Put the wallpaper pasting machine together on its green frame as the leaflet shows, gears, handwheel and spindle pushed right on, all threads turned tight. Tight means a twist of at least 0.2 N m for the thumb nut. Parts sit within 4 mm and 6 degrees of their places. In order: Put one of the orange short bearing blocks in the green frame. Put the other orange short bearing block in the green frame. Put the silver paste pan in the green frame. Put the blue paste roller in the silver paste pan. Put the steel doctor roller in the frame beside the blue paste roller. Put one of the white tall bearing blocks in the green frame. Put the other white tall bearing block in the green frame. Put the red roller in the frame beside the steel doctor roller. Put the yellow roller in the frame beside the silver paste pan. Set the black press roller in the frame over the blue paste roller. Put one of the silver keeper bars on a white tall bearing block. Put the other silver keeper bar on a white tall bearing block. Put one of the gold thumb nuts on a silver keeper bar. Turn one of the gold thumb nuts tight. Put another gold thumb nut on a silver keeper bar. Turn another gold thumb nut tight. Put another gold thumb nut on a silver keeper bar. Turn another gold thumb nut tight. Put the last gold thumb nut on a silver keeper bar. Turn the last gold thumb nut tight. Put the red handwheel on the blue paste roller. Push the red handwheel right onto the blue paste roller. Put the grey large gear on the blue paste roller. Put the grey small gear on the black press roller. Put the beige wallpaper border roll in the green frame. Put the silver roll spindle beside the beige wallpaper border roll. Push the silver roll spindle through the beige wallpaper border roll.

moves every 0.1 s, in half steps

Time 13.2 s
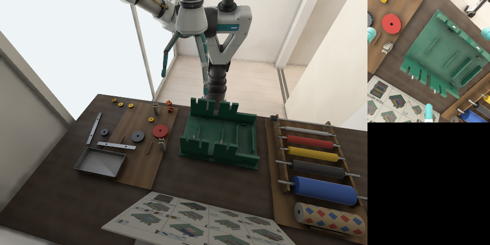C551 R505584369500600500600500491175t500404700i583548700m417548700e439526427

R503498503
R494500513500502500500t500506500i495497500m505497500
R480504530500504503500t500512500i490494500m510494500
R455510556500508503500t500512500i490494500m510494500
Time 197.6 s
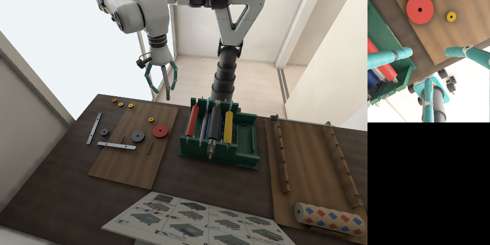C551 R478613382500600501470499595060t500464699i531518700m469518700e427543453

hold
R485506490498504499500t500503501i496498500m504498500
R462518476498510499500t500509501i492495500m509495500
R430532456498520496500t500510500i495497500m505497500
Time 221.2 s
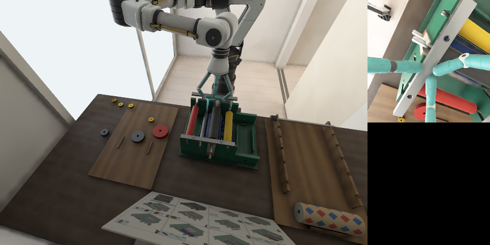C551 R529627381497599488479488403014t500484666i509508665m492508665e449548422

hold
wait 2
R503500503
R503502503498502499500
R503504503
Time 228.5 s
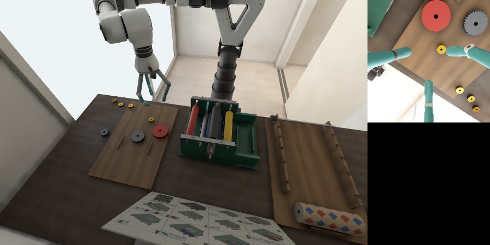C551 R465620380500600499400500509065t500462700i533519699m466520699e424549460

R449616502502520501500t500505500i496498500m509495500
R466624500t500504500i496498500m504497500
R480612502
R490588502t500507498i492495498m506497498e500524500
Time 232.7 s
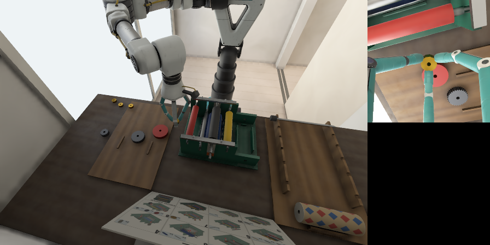C551 R491629355499600500419499441021t500484698i514508698m486508699e442551429

R628446417498414499500
R628446417497414500500
R628444417497416500500
R625446417499416502500
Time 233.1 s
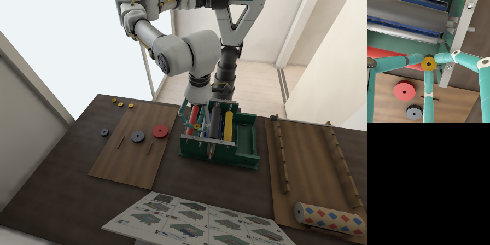C551 R511620341499600499455499410020t500484698i514508698m486508699e459548413

R618450422499422502500
R598466436499434502500
R571486455497452500500
R540512474497472500500
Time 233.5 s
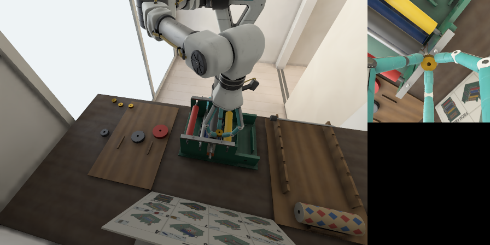C551 R528614330499600500493499400020t500484698i514508698m486508699e477546403

R517528489
R507526498
R503516503500498500500
R503504503
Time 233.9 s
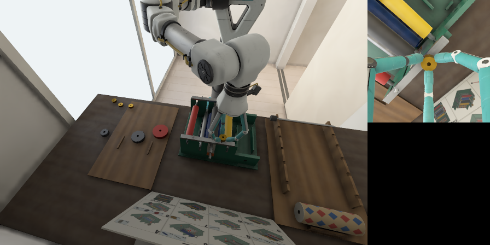C551 R530618328499600499499499400020t500484698i514508698m486508699e479548402

hold
hold
hold
R503500503497500503500
R502502504495500503500m518490492e496494502
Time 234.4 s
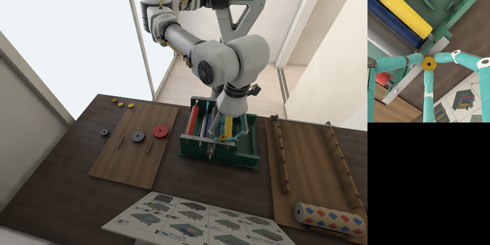C551 R530619328499600498499498400020t500484698i514508698m486508699e479548402

R502504504
hold
R503504503
R502506501
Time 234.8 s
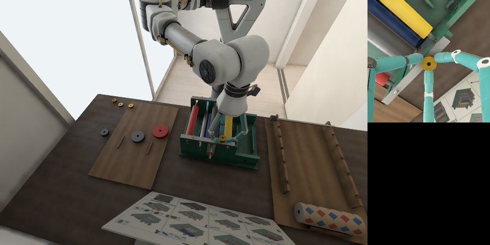C551 R530620328498600497499497400020t500484698i515508698m486508698e478547403

R503508503
R502508501
hold
hold
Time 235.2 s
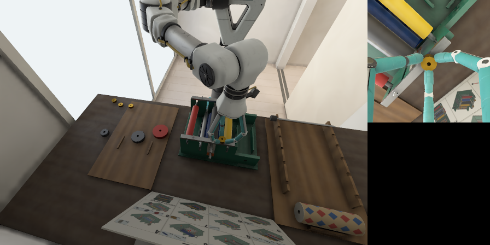C551 R530621328498600497499497400020t500484698i515508698m486508698e478548403

hold
R503498503499516502500
R503498503500538500500t500514496i482490493m519489492
R503498503498576499500
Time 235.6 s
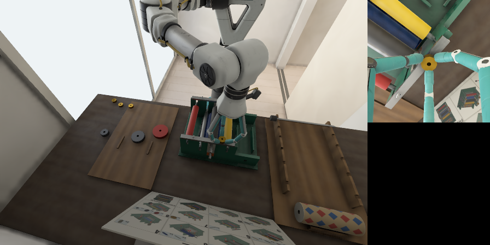C551 R530621328498600497487497401020t500484698i515508698m486509698e478548403

R504498501497610497500
R504498501495632496500
R504498501495642496500
R503498503495646496500
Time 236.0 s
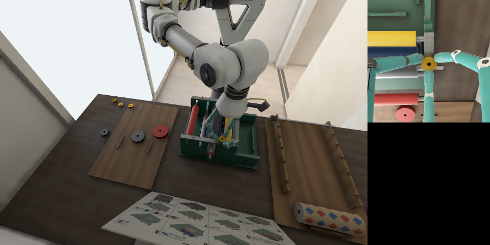C551 R530621328497600497425496433020t500484698i515508698m486509698e479548402

R502498501495646496500
R502498501495648496500
R502498501495648496500
R502498501495648496500
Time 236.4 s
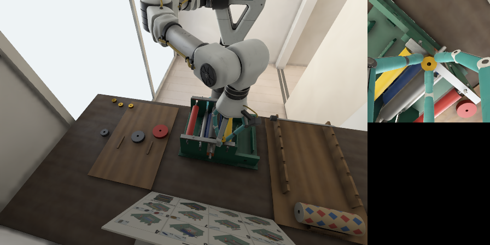C551 R530622328497600497400498509020t500484698i515508698m486509698e479548402

R502498501495646496500i480491493m518487492
R502498501495646496500e502492501
R503498503494646495500
R503498503495648496500
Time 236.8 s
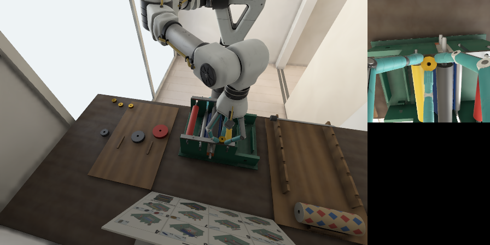C551 R530622328497600497439501579020t500484698i514509698m486508698e479546402

R503498503495648496500
R503498503497648495500
R503498503495648496500i482490493m519489492
R503498503495648496500
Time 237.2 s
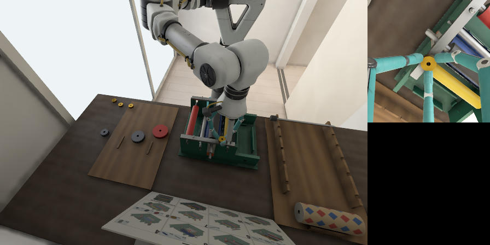C551 R530622328497600497517504599020t500483699i514508698m486508698e479546403

R503498503495646496500
R502498501495646496500
R502498501497646495500
R502498501497648495500
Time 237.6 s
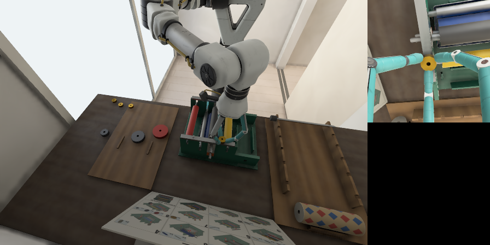C551 R530622328497600497577504564020t500483699i514508698m486508698e479546403

R502498501495648496500
R503498503495648496500
R503498503495648496500
R503498503495648496500
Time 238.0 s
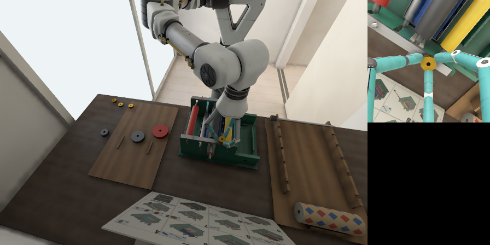C551 R530622328497600497597502476020t500483699i514508698m486508698e479545403

R502498501495640496500
R503498503497602497500
hold
R503498503498522499500
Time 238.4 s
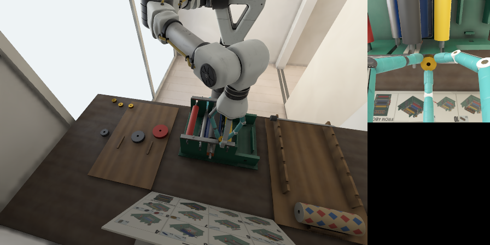C551 R530622328497600497571500430020t500483699i514508698m486508698e479545403

hold
hold
hold
R502498501504498498500t500507498i491495497m510494497
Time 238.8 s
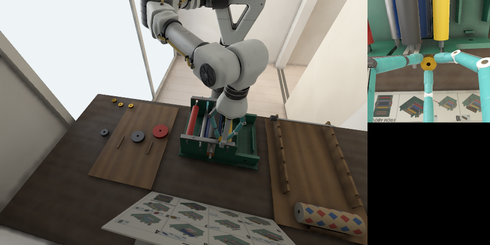C551 R530622328497600497570499429020t500483699i514508698m486508698e479545403

R503500500507492495500t500501500i500500501m500500501
R503500500507474495500t500499500i501500500m499500500
R503500500504450498500t500498500i501501500m499501499
R502500501501414498500t500498499i502501499m499501499
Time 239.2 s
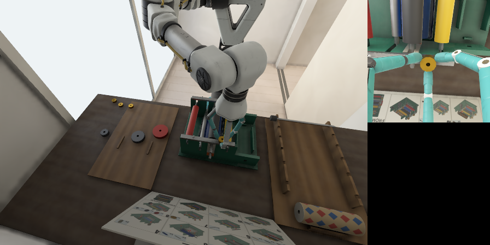C551 R530622328500600500578500438024t500481699i515509699m483509699e480546402

R502498501500382500500t500498500i503501500m498502500
R502498501500360500500t500498500i503501500
R502498501499350502500m499501500e501502498
R503498503499346502500t500498500i502501500m499501500
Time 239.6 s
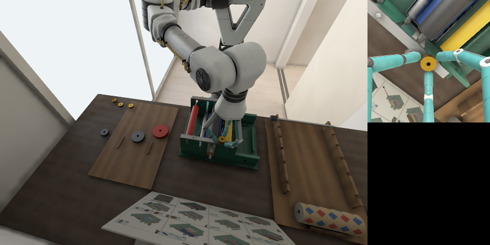C551 R530622328500600500599500514030t500478699i518510698m482510699e480547402

R503496503500344500500i502501501m498501501
R502496501500344500500t500498501
R502498501502346501500i501501501
R503498503500346500500
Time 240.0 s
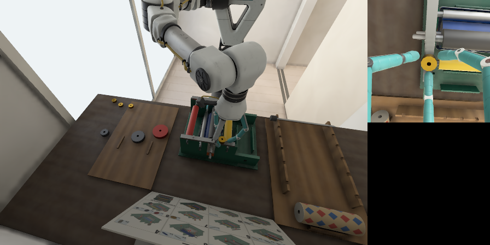C551 R530622328500600500554500584035t500476700i520512700m480511700e480547402

R503498503499346502500m500501500
R502498501500346500500
R502498501499346502500
R502498501500346500500
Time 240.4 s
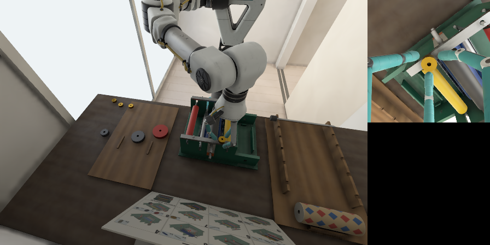C551 R530622328500600500471500596035t500476700i521512700m480512700e480548402

R503496503500344500500
R503496503500344500500
R502498501500346500500
R502498501500346500500
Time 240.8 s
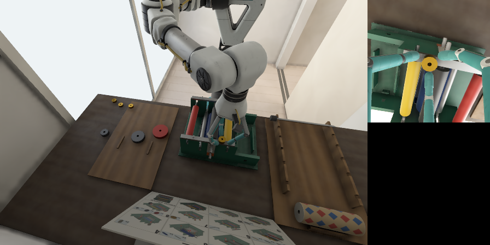C551 R530622328500600500413500549035t500476700i521512700m480512700e480549402

R502498501500346500500
R503498503500346500500
R503498503500346500500
R503498503500344500500
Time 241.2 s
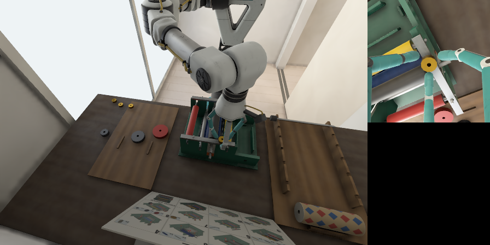C551 R530622328500600500410500457035t500476700i521512700m480512700e479550402

R502498501500344500500
R502498501500344500500
R502498501500346500500e503498500
R503498503500346500500
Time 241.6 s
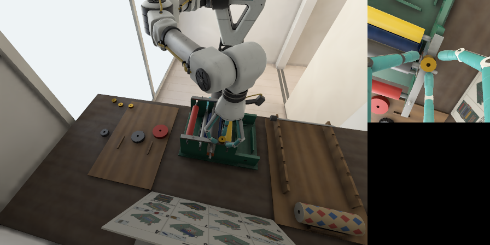C551 R530622328500600500475500403035t500476700i521512700m480512700e479550402

R503496503499354502500
R503498503500394500500
R502498501500440500500
R502498501
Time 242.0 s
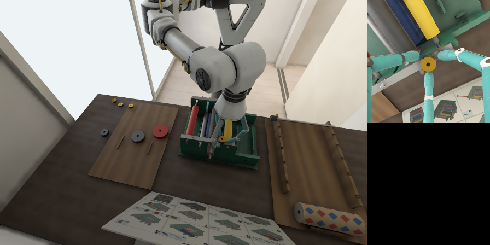C551 R530622328500600500530500405035t500476700i521512700m480512700e479550402

hold
hold
hold
R503498503499502502500t500505500i495497500m504497500
R503498503499506502500
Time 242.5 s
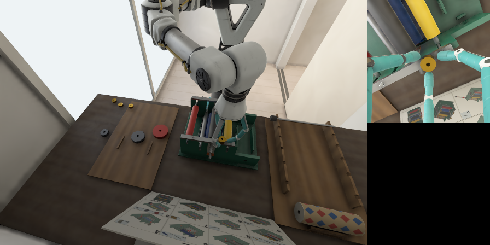C551 R530622328500600500532500405029t500479700i518510700m482511700e479550402

R503498503500524500500t500505500i495497500m504497500
R502498501500546500500i498499499m502499499
R502498501500580500500t500508498i491495497m509495497
R502498501500610500500t500512496i486492495m514491495
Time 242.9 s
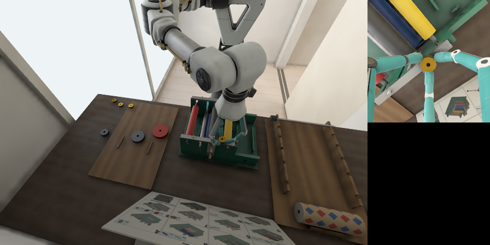C551 R530622328500600500511500401023t500482700i515508699m485510699e479549402

R503496503500632500500t500512496i485493495m514490495
R502496501500642500500
R502496501500644500500m513489495
R503496503500644500500i486495495
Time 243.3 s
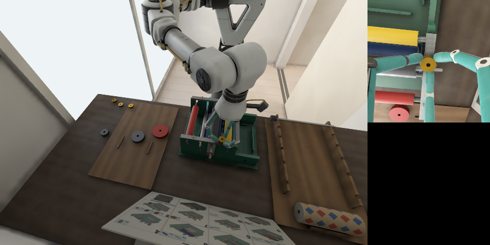C551 R530622328500600500432500427021t500483699i514507699m486510699e480549402

R503496503500644500500t500511496i485494494m514488494
R503496503499646502500t500513495i482493493m516487493
R503496503499646502500t500510497i486494495m513488495
R502496504499646502500i485494495m514487494
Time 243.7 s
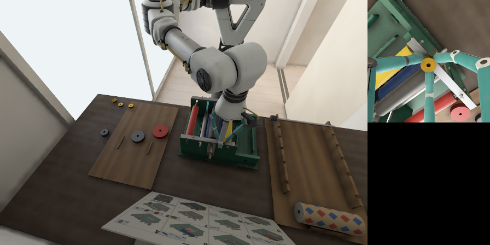C551 R530622328500600500400500499021t500484699i514507699m485510699e480549402

R502496504498644499500i486495495m513488494
R503496503498644499500t500512496i483494494m515487493
R505496504500644500500t500513496i481492493m517486493e503494500
R505496504500646500500t500515495i479491492m519485492
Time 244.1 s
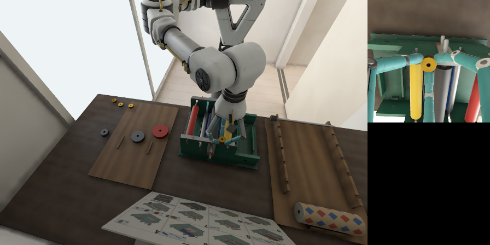C551 R530622328500600500430500571021t500483699i514508699m485509699e479549402

R505496504500646500500
R506496502500646500500
R504496501500644500500i480490492m519487492
R504496501500644500500
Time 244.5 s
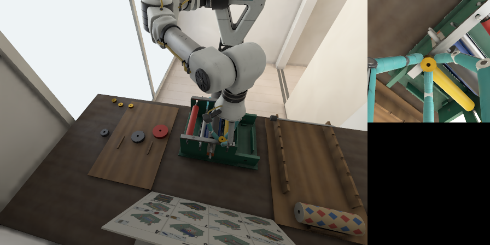C551 R530622328500600500503500600020t500483699i513509699m485508699e480548402

R504496501499644502500
R504496501499644502500
R504496501499646502500
R504496501498646499500
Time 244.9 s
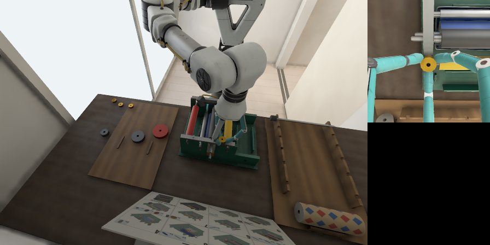C551 R530622328499600500574500567020t500483699i513508699m485508699e480547402

R504496501498646499500
R504496501498644499500
R504496501500644500500i481489492m519488492
R503496500500646500500
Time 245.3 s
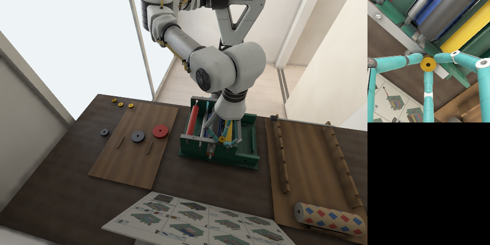C551 R530622328500600500600500492020t500483699i513508699m485508699e479547402

R503496500500646500500
R503496500500638500500e503494500
R503496500500600500500
hold
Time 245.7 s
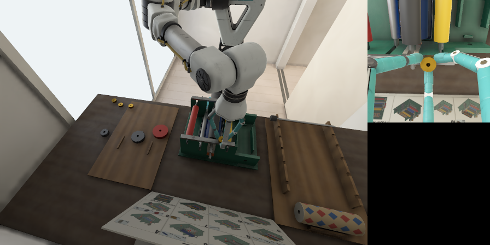C551 R530622328500600500572500430020t500483699i514508699m485508699e480546402

R502496501500522500500
hold
hold
hold
R502496501499498502500t500508498i490495497m510494497
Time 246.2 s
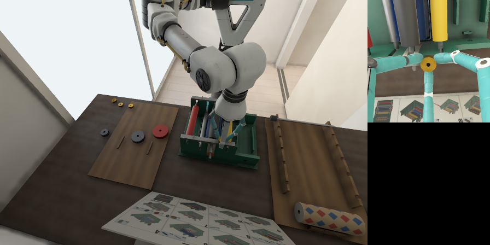C551 R530622328500600500568500427020t500483699i514508699m485508699e480546402

R502496501499492502500t500499500i499500500m500500501
R502496501499474502500i501500500m499500500
R502498501500450500500t500499500i501501500m499501500
R503498503500414500500t500499499i501501499m498501499
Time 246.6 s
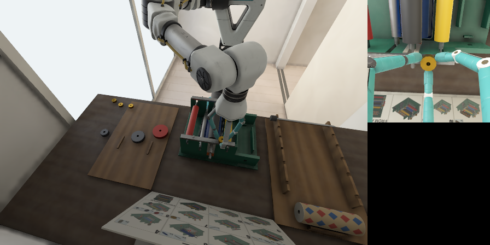C551 R530622328500600500579500439025t500481699i515509699m484509699e480545402

R503500503500382500500t500498500i502501500m498502500
R503498503500360500500t500496500i503501500m497502500
R503498503502350501500t500497500
R502496501502346501500t500498500i503501500m498501500
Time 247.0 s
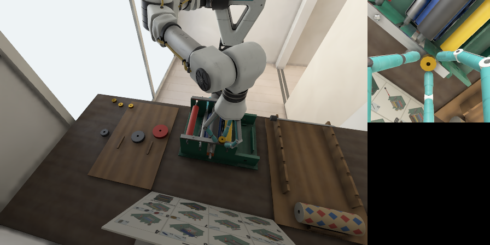C551 R530622328500600500599500511032t500477699i518511699m481511699e479547402

R502498501502346501500i502501500
R502498501500346500500
R503498503500346500500i501501500
R503498503500346500500
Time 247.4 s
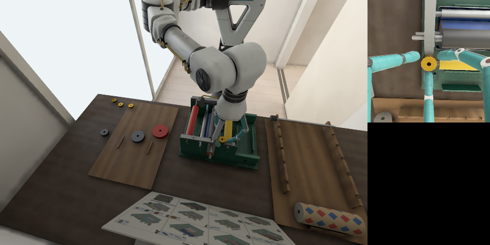C551 R530622328500600500565500576034t500477699i520512699m480511699e480548402

R503498503500346500500
R503498503500346500500
R502498501500344500500
R502498501500344500500
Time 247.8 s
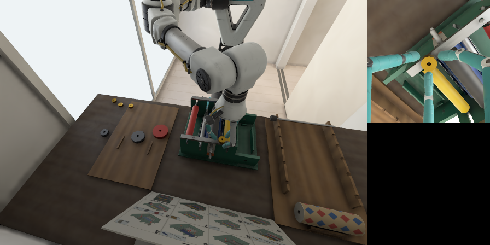C551 R530622328500600500474500597034t500477699i521512699m480511699e480549402

R503498503500346500500e502500501
R503496503500346500500
R503496503500346500500
R503498503500346500500
